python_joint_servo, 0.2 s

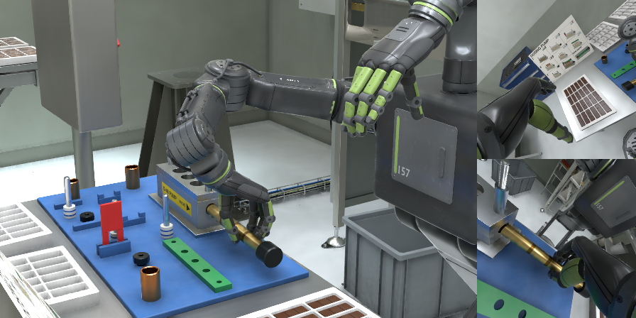R joints 103 23 -104 80 134 -105 -125, 416 -109 55, 0 4 -100, -100 -3 0, 15, tips 15 31 124, 21 60 126, 4 61 126, -12 61 122, -27 57 109. L joints -3 137 47 108 122 -77 47, 372 210 343, 0 0 -100, -100 0 0, 96, tips 15 12 123, 21 -106 124, 4 -106 125, -13 -107 122, -28 -104 102. Torso joints 359. Base. Camera 1031 991 625, -46 -83 -32, -87 49 -1
right.servo_j([1.792, 0.399, -1.807, 1.389, 2.338, -1.827, -2.189])
right.gripper.move(0.015)
right.move_thumb(0.015, 0.031, 0.124)
right.move_index(0.021, 0.060, 0.126)
right.move_middle(0.004, 0.061, 0.126)
right.move_ring(-0.012, 0.061, 0.122)
right.move_little(-0.027, 0.057, 0.109)
left.servo_j([-0.049, 2.394, 0.816, 1.881, 2.132, -1.341, 0.828])
left.gripper.move(0.096)
left.move_thumb(0.015, 0.012, 0.123)
left.move_index(0.021, -0.106, 0.124)
left.move_middle(0.004, -0.106, 0.125)
left.move_ring(-0.013, -0.107, 0.122)
left.move_little(-0.028, -0.104, 0.102)
torso.move(0.359)
base.move(0.000, 0.000, 0.000)

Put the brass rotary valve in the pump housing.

right.servo_j([1.796, 0.430, -1.802, 1.405, 2.332, -1.840, -2.196])
right.gripper.move(0.000)
right.move_thumb(0.015, 0.062, 0.111)
right.move_index(0.020, 0.042, 0.118)
right.move_middle(0.004, 0.052, 0.122)
right.move_ring(-0.012, 0.057, 0.120)
right.move_little(-0.027, 0.055, 0.108)
left.servo_j([-0.048, 2.394, 0.816, 1.882, 2.132, -1.341, 0.829])
